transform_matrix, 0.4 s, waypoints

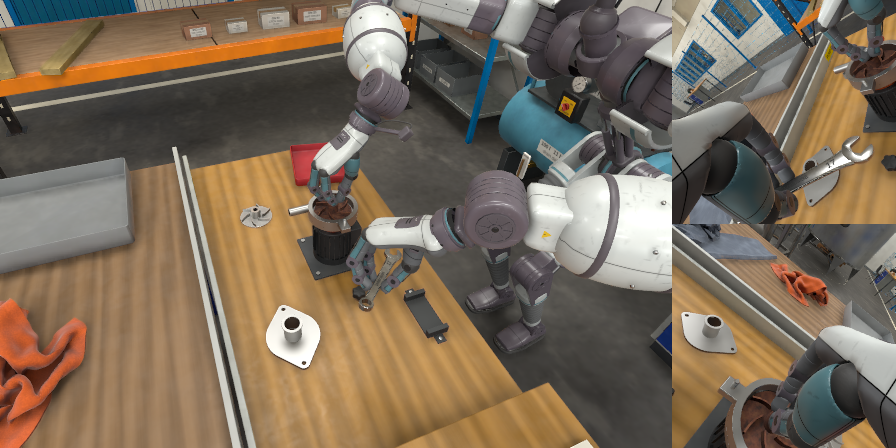R 786 6 895, 0 -3 -100, 100 10 -1, 0, tips 24 48 153, 30 65 153, 5 71 155. L 817 301 942, 21 3 -98, -70 70 -13, 10, tips 21 -43 153, 29 -73 154, 6 -74 154. Base. Camera 1072 723 1528, -27 -68 -68, -93 36 2
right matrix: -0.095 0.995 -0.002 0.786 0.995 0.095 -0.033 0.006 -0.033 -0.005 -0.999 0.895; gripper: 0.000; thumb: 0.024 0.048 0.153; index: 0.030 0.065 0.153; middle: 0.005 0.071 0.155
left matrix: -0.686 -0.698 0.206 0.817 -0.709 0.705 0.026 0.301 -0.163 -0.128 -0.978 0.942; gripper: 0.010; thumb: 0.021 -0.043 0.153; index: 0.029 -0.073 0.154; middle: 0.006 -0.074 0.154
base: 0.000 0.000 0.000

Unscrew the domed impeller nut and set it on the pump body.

right matrix: -0.650 0.760 0.003 0.787 0.760 0.649 -0.018 0.001 -0.016 -0.009 -1.000 0.897; thumb: 0.022 0.061 0.148; index: 0.029 0.058 0.151; middle: 0.006 0.066 0.153
left matrix: -0.686 -0.698 0.205 0.817 -0.709 0.705 0.026 0.300 -0.163 -0.127 -0.978 0.942; gripper: 0.000; thumb: 0.023 -0.060 0.147; index: 0.029 -0.061 0.150; middle: 0.006 -0.069 0.152
